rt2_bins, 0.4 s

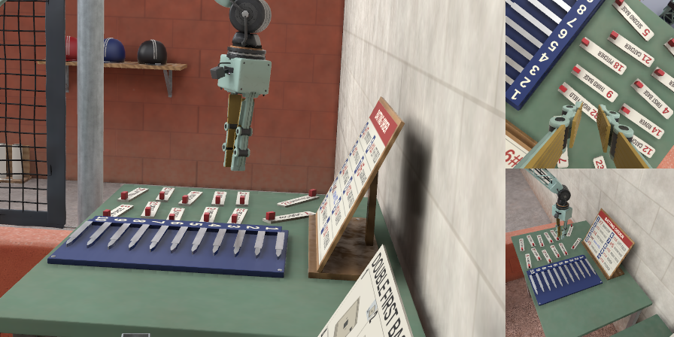R 841 -147 140, -7 -1 -100, -50 87 2, 30. Camera 1005 -2039 489, -6 98 -19, 100 7 4

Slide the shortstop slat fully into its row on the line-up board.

0 182 107 91 126 131 161 212
